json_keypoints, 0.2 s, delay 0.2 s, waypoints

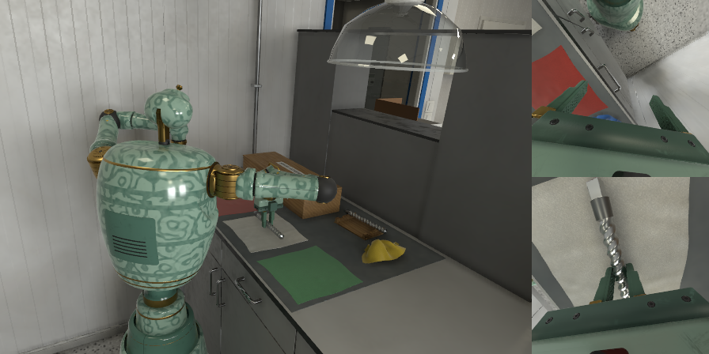R 326 -313 931, -1 0 -100, 70 -72 0, 22. L 393 122 1070, 0 0 -100, 0 100 0, 110. Base. Camera -1015 -658 1644, 91 25 -34, 28 -96 5
{"right": {"points": [326.9, -312.7, 1051.1, 311.7, -297.7, 931.2, 340.6, -327.5, 931.0]}, "left": {"points": [393.5, 121.9, 1190.1, 393.3, 186.9, 1070.0, 393.6, 56.9, 1070.1]}, "base": [0.0, 0.0, 0.000]}

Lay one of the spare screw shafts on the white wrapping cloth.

{"right": {"points": [327.1, -312.7, 1049.5, 318.9, -305.2, 929.5, 333.2, -319.5, 929.4]}, "left": {"points": [394.1, 122.7, 1189.7, 393.9, 187.6, 1069.6, 394.2, 57.6, 1069.7]}, "base": [0.0, -0.2, 0.000]}
